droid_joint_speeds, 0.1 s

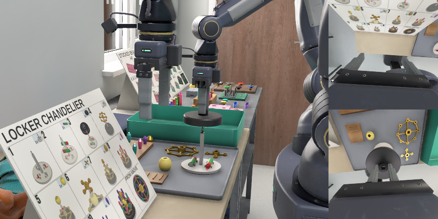R joints -10 17 5 113 -25 58 31, 388 -163 183, 0 0 -100, -3 -100 0, 27. L joints -1 6 0 99 -21 76 7, 400 280 281, 0 0 -100, 0 -100 0, 110. Torso joints 513. Base. Camera 167 1071 461, 26 -94 -22, -96 -27 2

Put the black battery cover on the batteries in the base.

[0.00, 0.00, -0.01, 0.02, -0.01, -0.02, 0.00, 1.00, 0.00, -0.01, 0.00, 0.01, 0.00, 0.00, 0.00, 0.00, 0.000, 0.000, 0.000, 0.00]
